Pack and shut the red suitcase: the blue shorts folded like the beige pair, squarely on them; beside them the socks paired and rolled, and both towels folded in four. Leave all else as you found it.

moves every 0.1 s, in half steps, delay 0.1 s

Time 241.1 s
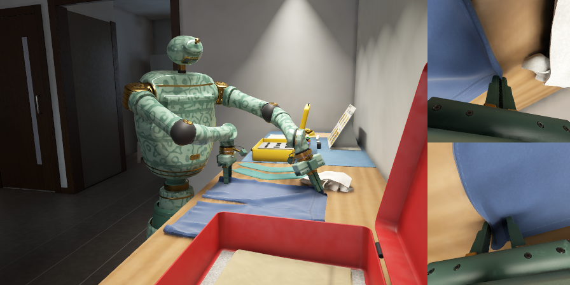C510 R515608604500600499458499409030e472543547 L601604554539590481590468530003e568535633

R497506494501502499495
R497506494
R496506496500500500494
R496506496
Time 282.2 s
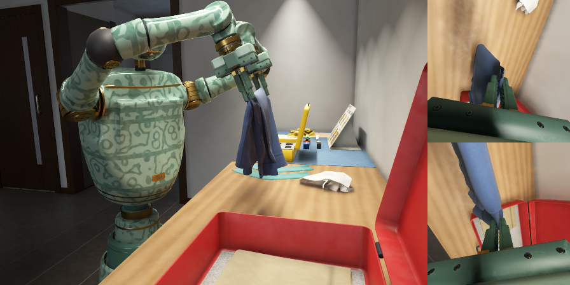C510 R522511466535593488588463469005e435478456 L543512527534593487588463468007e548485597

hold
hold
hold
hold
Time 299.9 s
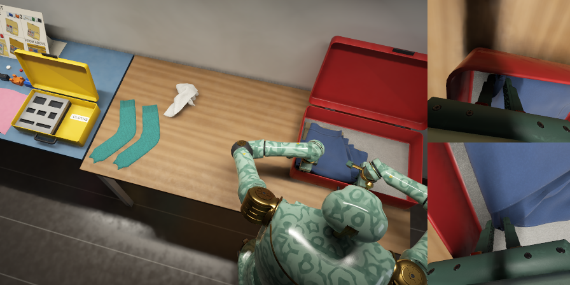C564 R664853371504599511531488594019e705777310 L603853391504599511531488594019e529805387

hold
R499498499500500500509 L499498499500500500509
hold
hold
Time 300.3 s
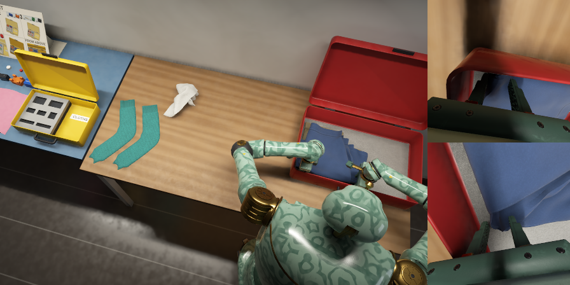C564 R664853371504599511531488594038e705777310 L603853391504599511532488594038e529805387

R501492499 L500490500
R500482497499500501500 L500482497499500501500
R499478499 L500478497
R500478500497500500500 L500478497497500500500
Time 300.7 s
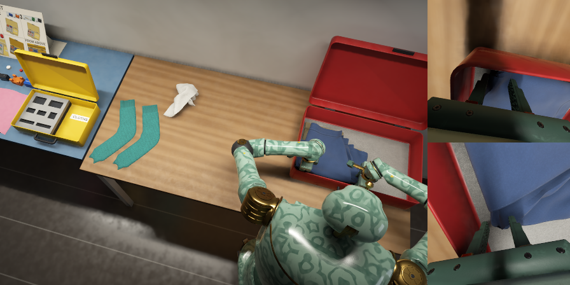C564 R664851370503599511531489594038e705776310 L603851391504599511532489594038e530804388

R500478497 L499478499
R499478499499500501500 L499478499499500501500
R500478500499500501500 L499480499497500503500
R501478501499502501506 L500478500496500501506
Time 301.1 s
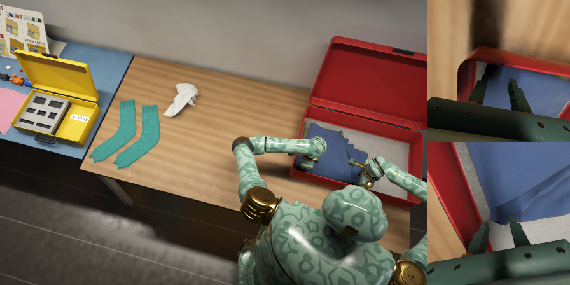C564 R664846370503600509531490594038e706774310 L603846390503600509532490594038e530801390

R505476511498514504500 L501472507
R511472523500526508510 L501462516499500501505
R513472529501530510500 L501460518
R513472532503532509505 L502460520499500501506
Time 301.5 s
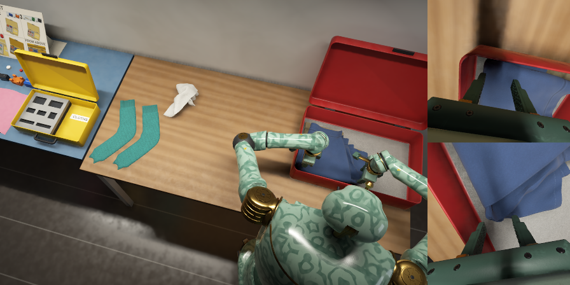C564 R666841374500600509544492590050e706772310 L603840393502600507532492595049e531796392

R512472530503532509500 L501460521
R513470532503532509506 L499460520497500500505
R513470532503532509500 L501460518
R512470530503532509505 L502460520499500501506
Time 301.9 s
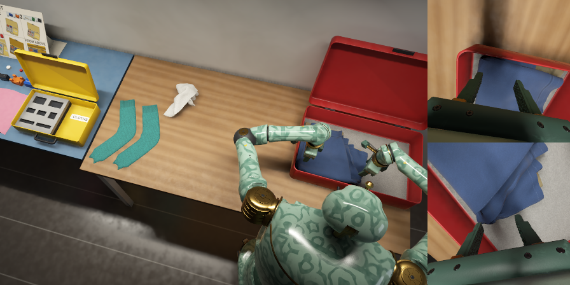C564 R668835380495599511564495577061e705771311 L604831397502600506532494595060e531790394

R512470530503532509500 L502460520e507480507
R513472532503532509506 L501460518500500500505
R513472532503532509500 L501462518
R515470530503532509505 L499460520499500501506
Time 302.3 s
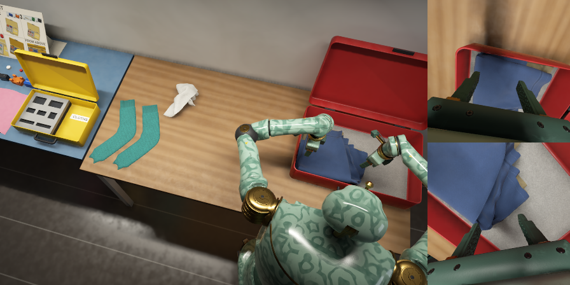C564 R671829387491599514581499559072e704770313 L604823402502600505532494595071e533785396

R515470530503532509500 L502460520
R513472532503532509506 L502460520497500500505
R512470530503532509500 L501462518
R513470532503532509505 L501460518499500501506
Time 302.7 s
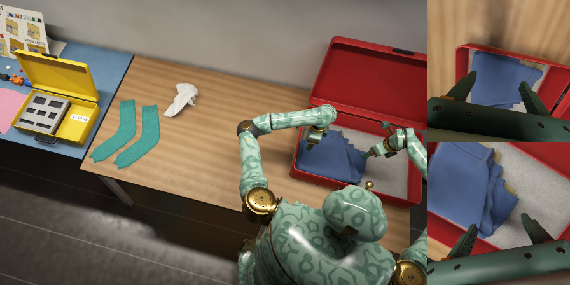C564 R674823394488598517592505538083e702769315 L604814406501600503532496595082e534779397

R513470532503532509500 L501460518
R515470530503532509506 L502460520499500501505
R515470530504532507500 L502460520
R513470532504532507505 L501460518500500500506
